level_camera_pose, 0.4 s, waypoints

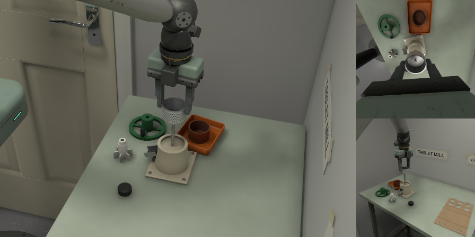R 14 619 843, 0 100 0, 93 0 -36, 55. Camera 806, 2 62 79, 100 -4 0
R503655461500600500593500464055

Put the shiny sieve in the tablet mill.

R503662461500600500593500464045
